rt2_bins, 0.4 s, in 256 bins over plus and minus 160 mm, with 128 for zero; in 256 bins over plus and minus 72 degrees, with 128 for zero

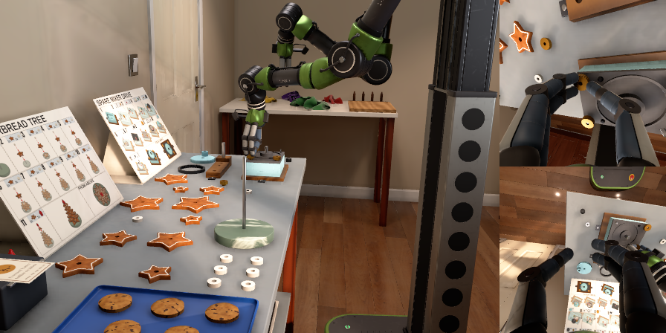R 411 -296 1150, 3 -1 -100, -11 99 -1, 27, tips 0 -23 145, 12 21 146, -12 21 146. L 514 -64 939, 11 29 -95, -34 -89 -31, 11, tips 0 14 145, 12 -14 147, -12 -13 147. Base. Camera 444 1555 1302, 4 -97 -25, -100 -5 1

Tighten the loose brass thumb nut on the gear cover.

0 128 128 128 128 128 128 200 128 128 128 128 128 128 128 128 128 125 133 128 127 128 38 255 128 128 128 128 128 128 128 128 128 128 128 128
